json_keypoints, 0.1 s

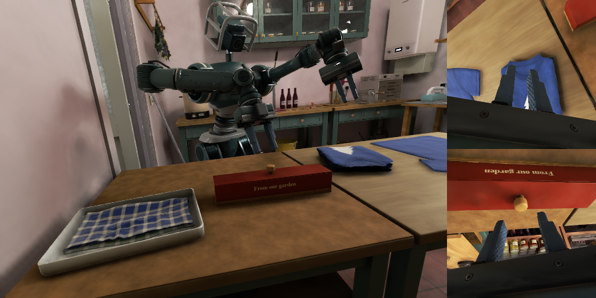R 531 -337 954, 48 -13 -87, 27 96 0, 45. L 632 -49 1066, 43 -19 -88, -88 -29 -36, 18. Base. Camera 888 -768 1105, -76 60 -26, 64 77 -8
{"right": {"points": [474.4, -321.0, 1058.2, 522.7, -368.1, 953.8, 540.2, -305.8, 953.9]}, "left": {"points": [580.3, -25.6, 1171.7, 614.7, -54.2, 1058.7, 648.5, -42.9, 1072.7]}, "base": [0.0, 0.0, 0.000]}

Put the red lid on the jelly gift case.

{"right": {"points": [434.7, -311.7, 1081.3, 488.5, -360.5, 980.4, 506.0, -298.1, 980.4]}, "left": {"points": [580.0, -25.4, 1171.9, 614.4, -53.9, 1058.9, 648.2, -42.6, 1072.9]}}
